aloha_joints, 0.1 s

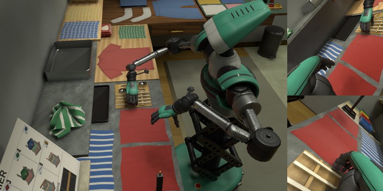R joints 54 49 -62 80 101 -67 -75, 497 -201 33, 0 0 -100, -2 100 0, 56, tips 15 11 124, 21 82 125, 4 83 125, -12 83 122, -28 85 109. L joints 89 94 -78 146 78 -61 31, 364 211 255, -2 0 -100, -90 45 2, 96, tips 15 12 123, 21 -106 124, 4 -106 125, -13 -107 122, -28 -104 102. Torso joints 286. Base. Camera 544 1078 1210, -6 -75 -66, -100 8 0
[1.550, 1.636, -1.354, 2.554, 1.363, -1.057, 0.535, 1.00, 0.015, 0.012, 0.123, 0.021, -0.106, 0.124, 0.004, -0.106, 0.125, -0.013, -0.107, 0.122, -0.028, -0.104, 0.102, 0.937, 0.860, -1.090, 1.401, 1.771, -1.162, -1.311, 0.58, 0.015, 0.011, 0.124, 0.021, 0.082, 0.125, 0.004, 0.083, 0.125, -0.012, 0.083, 0.122, -0.028, 0.085, 0.109, 0.286, 0.000, 0.000, 0.000]

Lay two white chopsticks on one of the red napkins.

[1.549, 1.636, -1.354, 2.581, 1.363, -1.057, 0.535, 1.00, 0.015, 0.012, 0.123, 0.021, -0.106, 0.124, 0.004, -0.106, 0.125, -0.013, -0.107, 0.122, -0.028, -0.104, 0.102, 0.929, 0.853, -1.091, 1.391, 1.768, -1.155, -1.320, 0.58, 0.015, 0.011, 0.124, 0.021, 0.082, 0.125, 0.004, 0.083, 0.125, -0.012, 0.084, 0.122, -0.028, 0.085, 0.109, 0.286, 0.000, 0.000, 0.000]
